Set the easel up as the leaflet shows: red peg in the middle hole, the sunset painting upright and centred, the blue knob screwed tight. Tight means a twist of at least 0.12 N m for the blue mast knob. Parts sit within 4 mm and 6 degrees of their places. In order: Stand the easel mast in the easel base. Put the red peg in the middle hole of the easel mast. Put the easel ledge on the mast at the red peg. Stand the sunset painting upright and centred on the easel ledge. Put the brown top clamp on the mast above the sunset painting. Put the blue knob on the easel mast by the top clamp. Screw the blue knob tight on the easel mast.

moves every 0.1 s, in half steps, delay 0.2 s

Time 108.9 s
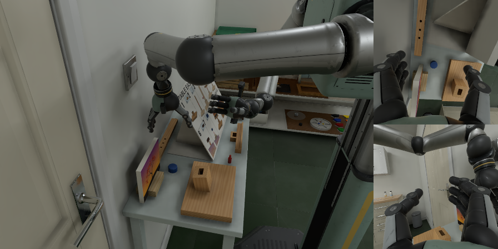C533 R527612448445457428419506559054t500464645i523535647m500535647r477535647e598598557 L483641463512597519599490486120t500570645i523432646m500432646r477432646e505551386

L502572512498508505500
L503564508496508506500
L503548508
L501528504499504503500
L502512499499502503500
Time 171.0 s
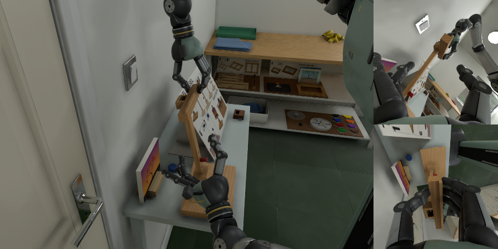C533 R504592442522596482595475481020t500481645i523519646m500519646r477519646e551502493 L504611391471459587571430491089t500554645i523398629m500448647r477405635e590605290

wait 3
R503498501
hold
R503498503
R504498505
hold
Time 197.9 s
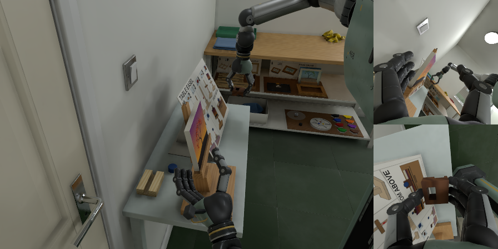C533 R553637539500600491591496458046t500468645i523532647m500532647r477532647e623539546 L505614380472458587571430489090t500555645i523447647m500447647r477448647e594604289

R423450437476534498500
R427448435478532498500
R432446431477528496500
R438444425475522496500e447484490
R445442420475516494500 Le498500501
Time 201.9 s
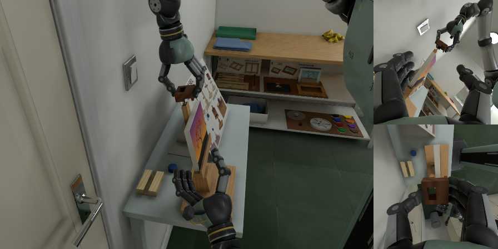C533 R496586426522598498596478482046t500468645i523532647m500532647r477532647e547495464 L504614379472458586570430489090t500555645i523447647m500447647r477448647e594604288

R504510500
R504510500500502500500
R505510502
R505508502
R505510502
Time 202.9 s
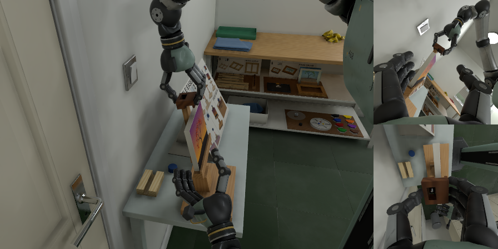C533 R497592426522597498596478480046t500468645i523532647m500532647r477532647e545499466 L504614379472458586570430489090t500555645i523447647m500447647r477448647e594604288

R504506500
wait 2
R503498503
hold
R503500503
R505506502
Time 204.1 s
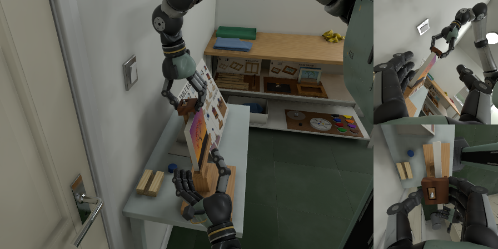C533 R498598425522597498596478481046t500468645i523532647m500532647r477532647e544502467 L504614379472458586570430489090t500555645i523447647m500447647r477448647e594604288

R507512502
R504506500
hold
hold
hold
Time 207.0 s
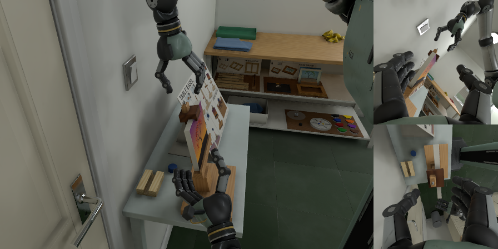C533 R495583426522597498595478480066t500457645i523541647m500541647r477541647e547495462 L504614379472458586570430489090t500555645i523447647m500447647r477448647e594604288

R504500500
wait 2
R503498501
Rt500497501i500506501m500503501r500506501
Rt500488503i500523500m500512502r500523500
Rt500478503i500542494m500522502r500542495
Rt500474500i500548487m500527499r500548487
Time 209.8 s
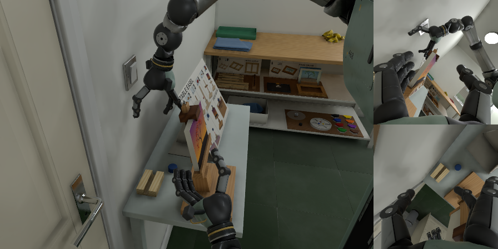C533 R472615436479598500582518554078t500447645i523599632m500543647r477599632e542510477 L504614379472458586570430489090t500555645i523447647m500447647r477448647e594604288

R528602530500502487500t500509500m500495500e486576509
R531602533501502485500t500509500e489580504
R531602533501502485500t500508500e491586505
R531600533501502485500t500501499i500503497m500494499
R528590530501500487500t500506499i500501499m500486497r500501499e497578491
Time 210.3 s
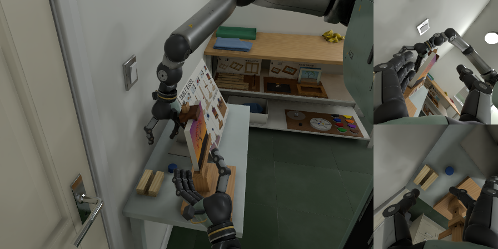C533 R480646444493600499584506554058t500459646i523599632m500535647r477599632e539532481 L504614379472458586570430489090t500555645i523447647m500447647r477448647e594604288

R524574525502500489500t500501500i500503497m500501500r500504497e500568487
R517548517502502493500t500504500
R510524509
R505506502500500500500
R503498503m500501500
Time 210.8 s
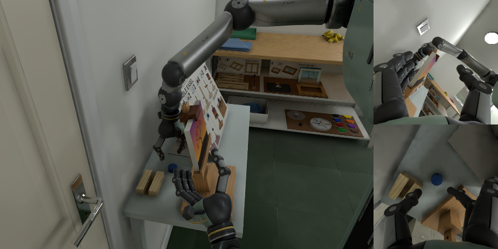C533 R485661449501600500585499553054t500462645i523598633m500534647r477602630e539546479 L504614379472458586570430489090t500555645i523447647m500447647r477448647e594604288

hold
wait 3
R502496499
hold
hold
R501506504
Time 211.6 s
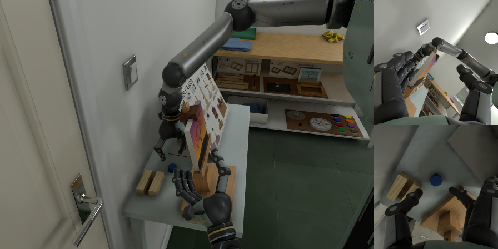C533 R485661449501600500584499554054t500463645i523598633m500535647r477603629e539546479 L504614379472458586570430489090t500555645i523447647m500447647r477448647e594604288

R501514504t500502500m500498500
R503526503499500498500t500501500m500499500
R503536503t500506499i500503497m500491499r500498501
R505540502t500501500i500504496m500499500r500500499
R503538501t500502500m500497500r500501500e507542485
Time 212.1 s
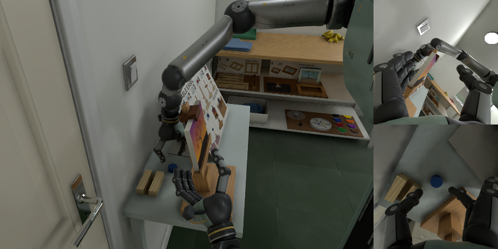C533 R485667449502600500584498553051t500464645i523598633m500533647r477602630e539550476 L504614379472458586570430489090t500555645i523447647m500447647r477448647e594604288

R503534503t500501500m500501500e505544485
R503528501
R503518501
R503512501
hold
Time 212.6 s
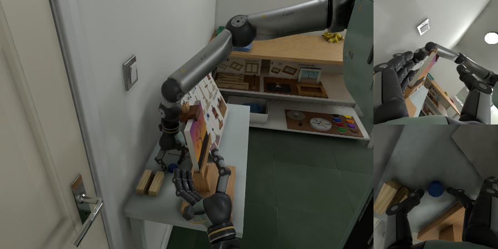C533 R485675449502600500584499553046t500466645i523598633m500531646r477603629e540558473 L504614379472458586570430489090t500555645i523447647m500447647r477448647e594604288

hold
hold
Rt500503500m500497500
Rt500507500m500493500
Rt500510500m500490500
Rt500502500m500498500
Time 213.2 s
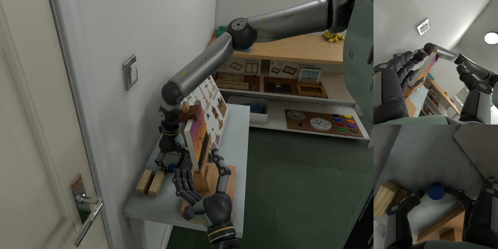C533 R485676449502600500584499554042t500469645i523598633m500529646r477603629e540559473 L504614379472458586570430489090t500555645i523447647m500447647r477448647e594604288

Rt500506499i500503497m500492498r500497503
Rt500502499i500505496m500496499r500500501
Rt500508498i500503498m500489497r500496503
Rt500511497i500499501m500484495r500494505
Rt500511497i500494505m500484495r500492506
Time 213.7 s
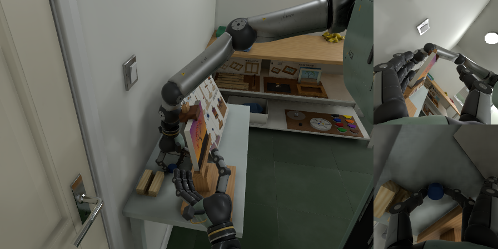C533 R485676449502600500584499554031t500474645i523599632m500523646r477601630e540559473 L504614379472458586570430489090t500555645i523447647m500447647r477448647e594604288

Rt500511497i500493505m500484495r500494504
Rt500512497i500493505m500483495r500496503
Ri500495504m500482494
Rt500513496i500493504r500498501
R502494499i500494504
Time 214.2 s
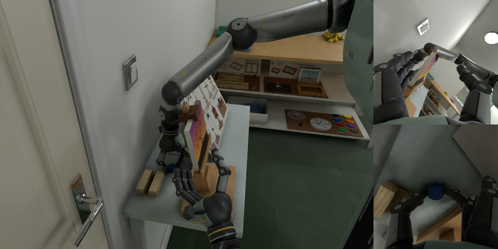C533 R485676449502600500584499554029t500475645i523591638m500522646r477591639e540559473 L504614379472458586570430489090t500555645i523447647m500447647r477448647e594604288

R504484499t500512496
R502466499499500503500i500496502r500499501
R501444497495500504500
R497422499490500512500
R490404495482498526500i500498501
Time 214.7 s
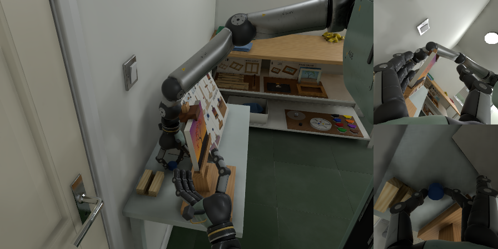C533 R485669449500600499584501554029t500475644i523583643m500522646r477587641e540553478 L504614379472458586570430489090t500555645i523447647m500447647r477448647e594604288

R485392493475494535500i500497501
R484388491471494538500
R483388487474492539500
R482388485478488538500i500497501e549458576
R483390483487484535500
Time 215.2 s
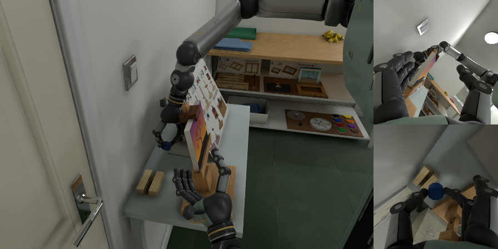C533 R479638445467591476573541554029t500475644i523580644m500522646r477589640e551539507 L504614380472458587571430489090t500555645i523447647m500447647r477448647e594604288

R485392478499478532500
R490398474512470527500
R497410474527466520500
R503422473535464513500
R511430472535460502500
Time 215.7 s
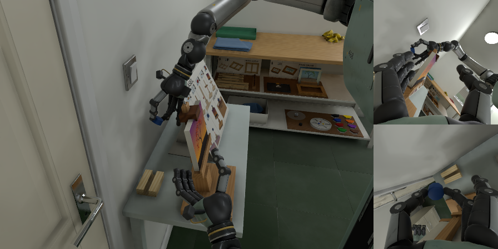C533 R475611439452584473545549575029t500475644i523578645m500522646r477589640e556524513 L504614380472458586570430489090t500555645i523447647m500447647r477448647e594604288

R518438474531458491500
R523442476525456482500
R527446480521456477500
R529452481520458473500
R532456482519458470500e483450419
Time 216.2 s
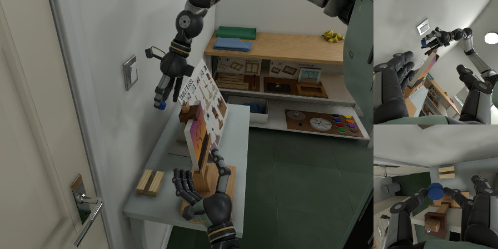C533 R479596433470593479516527595029t500475644i523578645m500522646r477589640e552507500 L504614379472458586570430489090t500555645i523447647m500447647r477448647e594604288

R534456481517458466500
R534456481515458467500
R535458481515458467500
R534472481514464469500
R530492483512470474500
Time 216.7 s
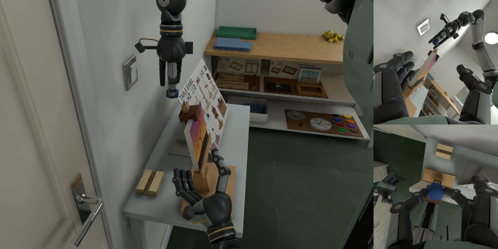C533 R489585428506599489483511598029t500475644i523578645m500522646r477589640e548495476 L504614379472458586570430489090t500555645i523447647m500447647r477448647e594604288

R524510491509480484500
R515516499504492492500
R508514504
hold
hold
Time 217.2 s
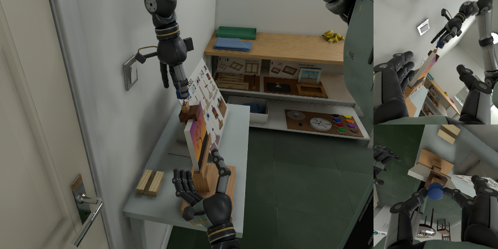C533 R493586425521598497469509595029t500475644i523578645m500522646r477589640e547496461 L504614379472458586570430489090t500555645i523447647m500447647r477448647e594604288

R504498500
hold
R505500502
R504504505
R504506505
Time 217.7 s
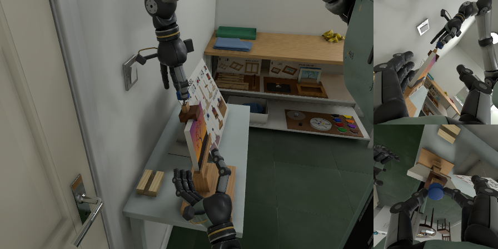C533 R494587425521598497469509595029t500475644i523578645m500522646r477589640e547496462 L504614379472458586570430489090t500555645i523447647m500447647r477448647e594604288

R506506504
R505506502
hold
hold
hold
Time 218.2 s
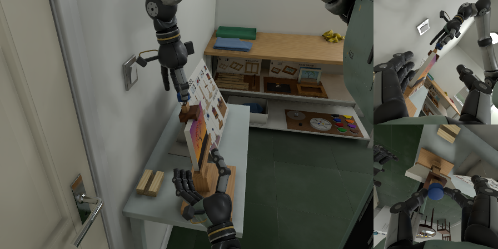C533 R494588426521598497470509595029t500475644i523578645m500522646r477589640e546496462 L504614379472458586570430489090t500555645i523447647m500447647r477448647e594604288

R503498503
R501498504497500499500
R501502504
R503506503
R505508502
R507508502
R507506502
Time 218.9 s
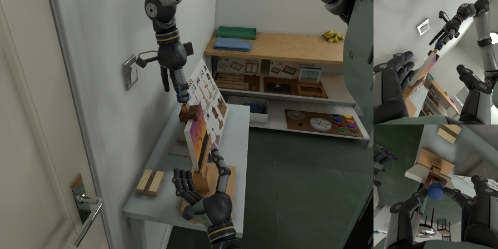C533 R494589426521598496470510595029t500475644i523578645m500522646r477589640e546497463 L504614379472458586570430489090t500555645i523447647m500447647r477448647e594604288

R505504502
hold
hold
Rt500509497m500485495
R503498501500502500500t500503499m500495499
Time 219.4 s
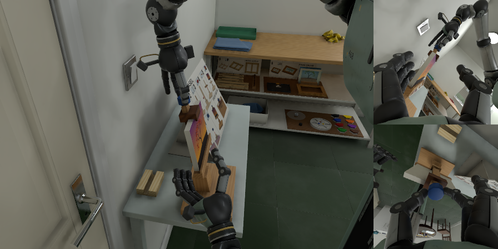C533 R494591426521598496470510595029t500475644i523578645m500522646r477589640e546498464 L504614379472458586570430489090t500555645i523447647m500447647r477448647e594604288

Rt500499500m500501500
R503498503498500501500
R506500504t500499500m500501500
R508500504497492499500t500499500
R505500502490454502500t500497500m500503500
R505498502482422504500t500501500i500525484m500498500r500514489
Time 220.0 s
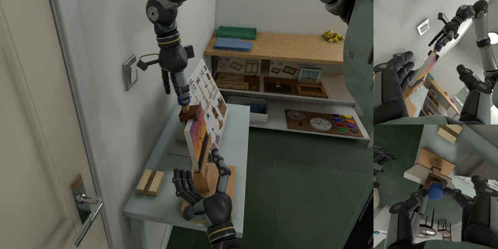C533 R494591426522597496468511594033t500473645i523578645m500524646r477589640e546498464 L504614379472458586570430489090t500555645i523447647m500447647r477448647e594604288

R505498502486442503500t500507498i500522487m500490497r500512491
Rt500512497i500512493m500482495r500506495
R503498503498496501500i500494504r500497503
R501498504502508499500t500506499i500494505m500491498r500494505
R503498501510548498500t500505499i500493504m500494498r500494505
